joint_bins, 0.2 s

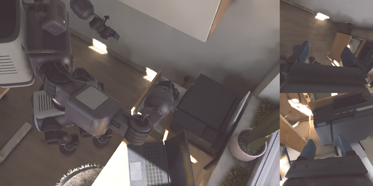R joints 79 63 -92 100 -122 61 -67, 647 -279 508, 30 -15 -94, 69 72 11, 68. L joints 8 70 -52 117 4 -41 -48, 395 358 357, 51 -7 -86, 68 -58 45, 94. Torso joints 207. Camera 357 -801 1825, 8 43 -90, 98 -21 -1

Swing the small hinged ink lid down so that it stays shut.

129 128 128 129 128 129 128 254 128 128 128 128 128 128 128 255 128
